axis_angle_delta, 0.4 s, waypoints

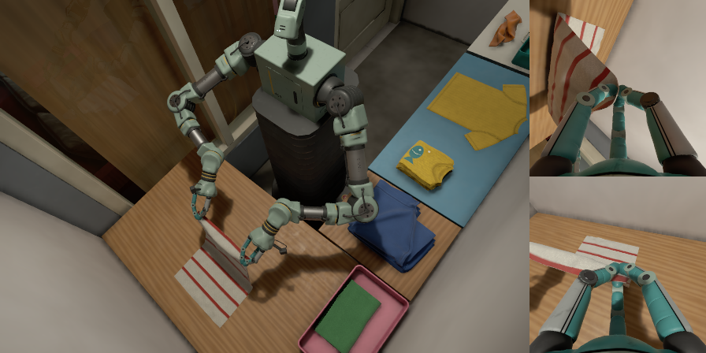R 635 -28 1031, 81 32 -49, 5 -87 -49, 0, tips 0 -3 148, 3 6 149, -10 6 147. L 636 242 1030, 87 -5 -49, 30 85 44, 0, tips 0 6 148, 8 -5 149, -7 -2 149. Base. Camera 647 613 2204, -23 -42 -88, -68 72 -16

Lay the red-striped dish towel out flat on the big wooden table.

right position: -4.9 0.0 -4.7; rotation: -0.55 0.83 0.11 4.5; gripper: 4.5; thumb: 0.0 3.0 -2.2; index: -3.6 -2.5 -3.7; middle: 3.3 -1.9 -2.9
left position: -4.9 0.1 -4.7; rotation: -0.01 1.00 -0.01 4.2; gripper: 1.4; thumb: 0.0 -1.6 -0.9; index: -2.2 1.3 -1.5; middle: 2.3 1.1 -1.5
base: 0.0 0.0 0.0
